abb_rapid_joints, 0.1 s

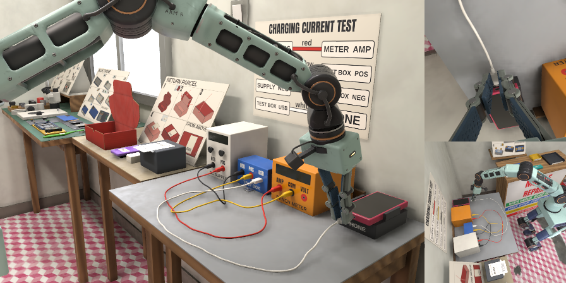R joints 16 55 -19 66 33 46 -45, 689 -286 812, 34 -2 -94, 0 100 -1, 12. Torso joints 257. Base. Camera 47 -700 1152, 58 77 -25, 80 -60 -1
MoveAbsJ [16.3,54.9,-19.3,66.0,32.9,46.2,-45.1], vmax, fine, tool0;
g_MoveTo 12.0;
Set_torso [257.2];
Set_base [0.0,0.0,0.0];

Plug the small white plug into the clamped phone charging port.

MoveAbsJ [16.5,55.6,-19.3,64.8,32.8,46.7,-44.8], vmax, fine, tool0;
g_MoveTo 7.2;
